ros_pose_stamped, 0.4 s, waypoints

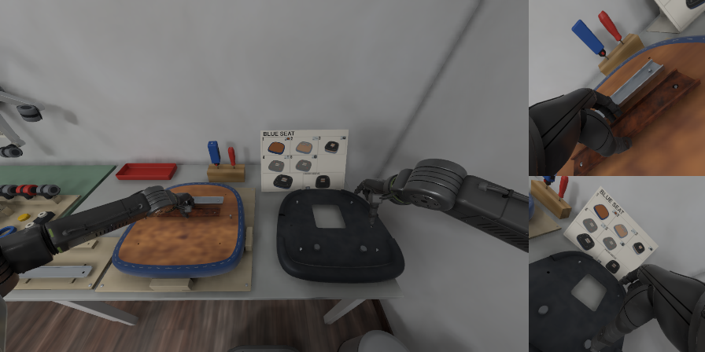R 449 -278 1051, -1 0 -100, 100 0 -1, 61, tips 13 -10 103, 13 89 104, 5 37 62, -9 33 56, -18 33 50. L 555 293 881, 0 0 -100, -100 -1 0, 30, tips 13 -18 104, 21 -61 105, 5 -61 105, -8 -34 49, -18 -34 44. Base. Head 0 42. Camera 137 0 1442, 74 0 -67, 0 -100 0
right_pose: {position: {x: 0.4487, y: -0.2776, z: 1.0514}, orientation: {x: -0.708, y: -0.707, z: 0.001, w: 0.003}}
right_gripper: {position: 0.0608}
right_thumb: {thumb_x: 0.0127, thumb_y: -0.0104, thumb_z: 0.1033}
right_index: {index_x: 0.0127, index_y: 0.0893, index_z: 0.1037}
right_middle: {middle_x: 0.0053, middle_y: 0.0367, middle_z: 0.0623}
right_ring: {ring_x: -0.0087, ring_y: 0.0333, ring_z: 0.0559}
right_little: {little_x: -0.0182, little_y: 0.0326, little_z: 0.0501}
left_pose: {position: {x: 0.5550, y: 0.2934, z: 0.8812}, orientation: {x: -0.709, y: 0.705, z: 0.000, w: 0.000}}
left_gripper: {position: 0.0303}
left_thumb: {thumb_x: 0.0127, thumb_y: -0.0181, thumb_z: 0.1045}
left_index: {index_x: 0.0206, index_y: -0.0608, index_z: 0.1055}
left_middle: {middle_x: 0.0047, middle_y: -0.0612, middle_z: 0.1047}
left_ring: {ring_x: -0.0081, ring_y: -0.0340, ring_z: 0.0486}
left_little: {little_x: -0.0180, little_y: -0.0343, little_z: 0.0438}
base: {forward: 0.0000, left: 0.0000, turn_left: 0.000}
head: {pan: -0.001, tilt: 0.732}

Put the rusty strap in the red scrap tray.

right_pose: {position: {x: 0.4485, y: -0.2776, z: 1.0513}, orientation: {x: -0.708, y: -0.707, z: 0.001, w: 0.003}}
right_gripper: {position: 0.0607}
right_thumb: {thumb_x: 0.0126, thumb_y: -0.0105, thumb_z: 0.1034}
right_index: {index_x: 0.0124, index_y: 0.0886, index_z: 0.1043}
right_middle: {middle_x: 0.0053, middle_y: 0.0368, middle_z: 0.0623}
right_ring: {ring_x: -0.0088, ring_y: 0.0334, ring_z: 0.0557}
right_little: {little_x: -0.0180, little_y: 0.0325, little_z: 0.0506}
left_pose: {position: {x: 0.5549, y: 0.2930, z: 0.8987}, orientation: {x: -0.709, y: 0.705, z: 0.000, w: 0.000}}
left_gripper: {position: 0.0154}
left_thumb: {thumb_x: 0.0148, thumb_y: -0.0441, thumb_z: 0.0957}
left_index: {index_x: 0.0184, index_y: -0.0456, index_z: 0.1016}
left_middle: {middle_x: 0.0047, middle_y: -0.0499, middle_z: 0.1008}
left_ring: {ring_x: -0.0090, ring_y: -0.0354, ring_z: 0.0469}
left_little: {little_x: -0.0178, little_y: -0.0343, little_z: 0.0437}
base: {forward: 0.0001, left: 0.0000, turn_left: 0.000}
